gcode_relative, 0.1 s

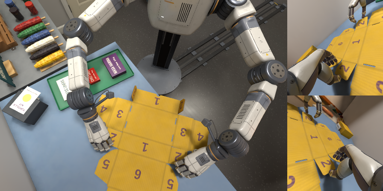R 738 -145 850, 17 14 -98, 72 66 22, 43, tips 13 16 125, 21 74 125, 4 75 125, -13 75 122, -27 77 109. L 743 192 850, 16 -15 -98, -70 68 -22, 44, tips 12 -15 124, 21 -74 125, 3 -74 126, -13 -75 121, -27 -77 109. Base. Camera 766 -9 1537, -36 -5 -93, -26 96 5

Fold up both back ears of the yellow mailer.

T1 G91 G1 X0.1 Y6.1 Z7.3 A0.0 B0.0 C0.0 S26.9
T1 M100 (thumb) 1.3 1.2 -0.2
T2 G91 G1 X0.2 Y-5.7 Z7.0 A0.0 B0.0 C0.0 S28.0
T2 M100 (thumb) 1.0 -1.7 0.0
